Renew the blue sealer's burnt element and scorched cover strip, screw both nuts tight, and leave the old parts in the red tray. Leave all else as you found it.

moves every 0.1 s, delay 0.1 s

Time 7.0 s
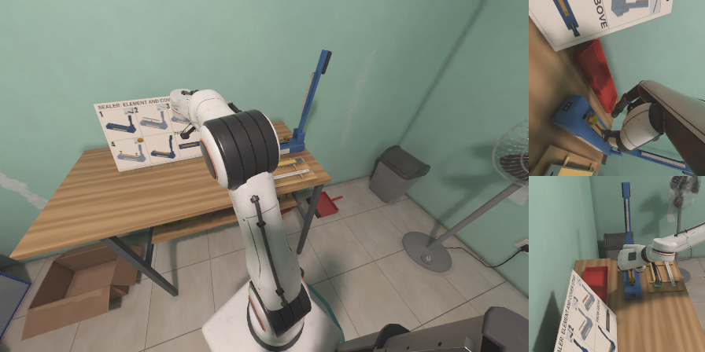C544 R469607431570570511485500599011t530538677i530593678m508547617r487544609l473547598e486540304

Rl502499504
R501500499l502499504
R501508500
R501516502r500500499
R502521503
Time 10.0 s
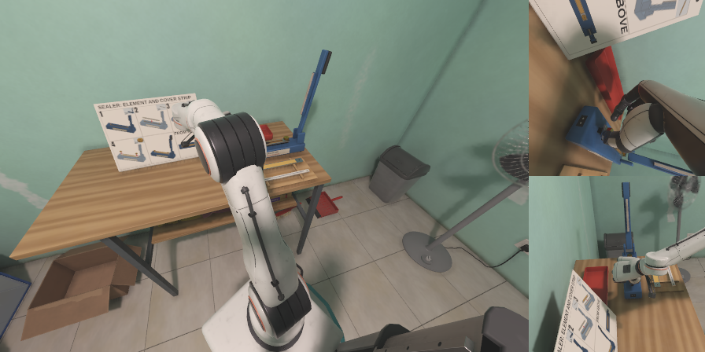C544 R465620436570571510485501599010t531534678i529585676m508547617r487544612l474545602e482544311

R512499496t498509498i501507502
R513499498t496509497
R514500501t492508498
R515499504
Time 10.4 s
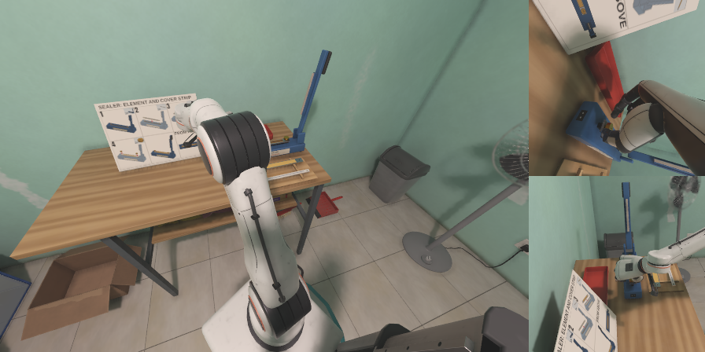C543 R469620434569571510485500599011t533538676i530593678m508547617r487544612l474545602e484542309

R514498507t493510499
R512498508t498511500
R510498505t504511500
R508499488t503507500
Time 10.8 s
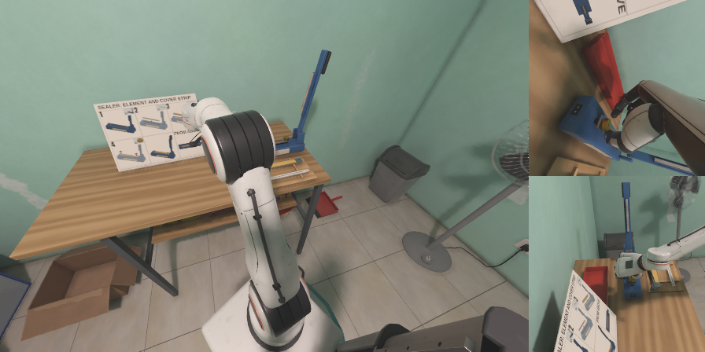C543 R474620436570571510485500599006t525543677i530593678m508547617r487544612l474545602e485542309

R504499472t503500500
R498498478t505492501
R493498494t503491501
R491500501t501494500
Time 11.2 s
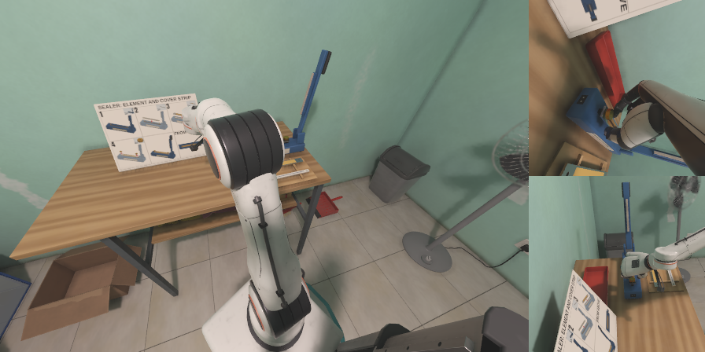C543 R474619430570571512484499599007t531542677i530594678m508547617r487544612l474545602e487540304

R491500500i500499499
R491499498i500497499
R491499497i500494498
R492499495i500492497
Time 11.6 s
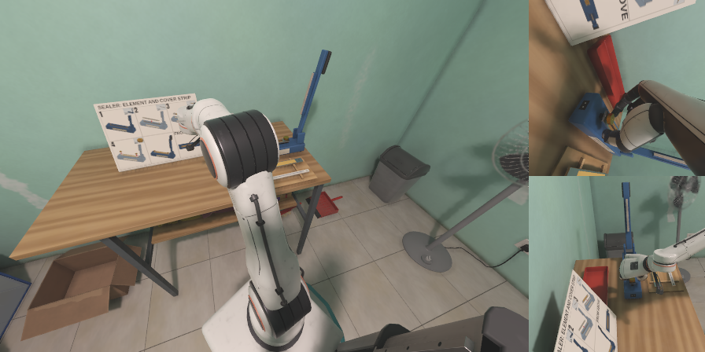C544 R470619430570571511485500599012t531538677i530596678m508547617r487544612l474545602e485541305

R493499493i500489497
R495498491i500487497
R495499494i500485497
R494499513i499486498
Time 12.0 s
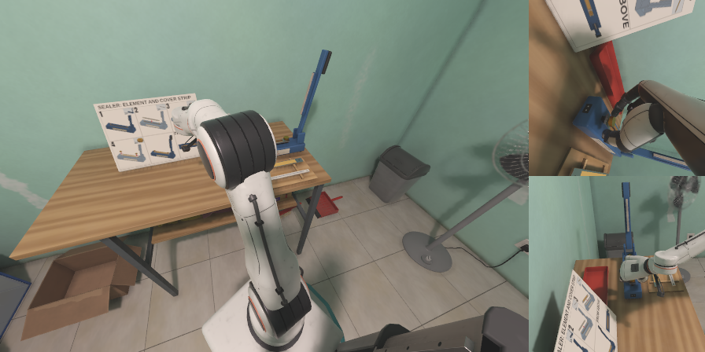C544 R466619428570571511484500599010t531538677i531593678m508547617r487544612l474545602e485541304

R494500531i498487498
R499500524i499500501
R505500504i500509502
R510498495t499504500i501510502
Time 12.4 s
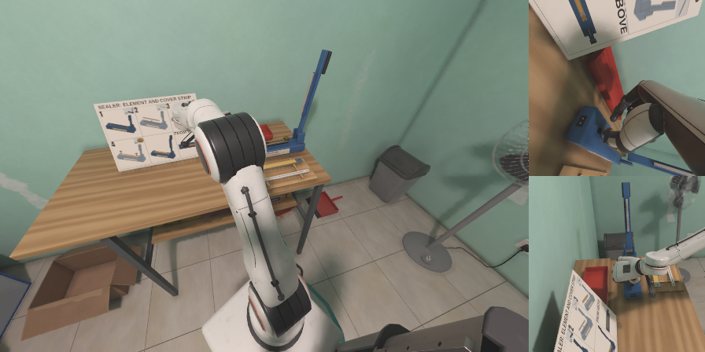C544 R465619436570571510485501599009t532535677i529583677m508547617r487544612l474545602e482544311

R512499495t497506499i501507501
R515500498t493504499i500503500
R516501501t489501499i500502500
R515500504t490503499
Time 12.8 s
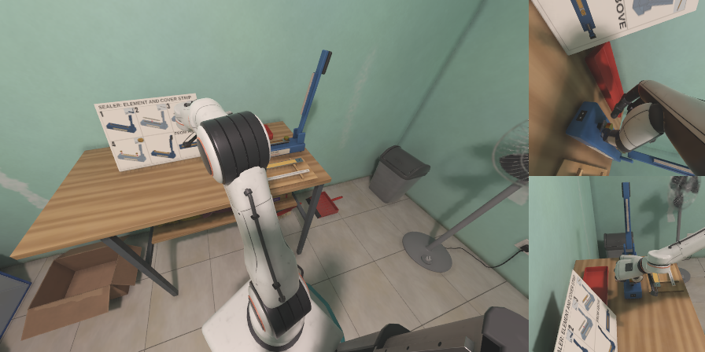C543 R469619434569571510485500599012t532536677i530592678m508547617r487544612l474545602e484542309

R512498504t495506499
R506497498t502509499
R500498490t504509499
R498499491
